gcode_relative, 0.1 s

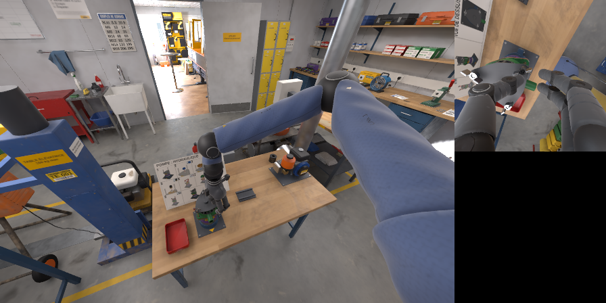R 547 58 216, 0 -1 -100, -75 -67 0, 26, tips 0 -23 175, 15 25 178, -15 25 178. Base. Camera 143 -1 883, 77 1 -63, 2 -100 0

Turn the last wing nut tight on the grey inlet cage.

G91 G1 X6.6 Y-4.6 Z0.8 A0.0 B0.0 C0.0 S31.8
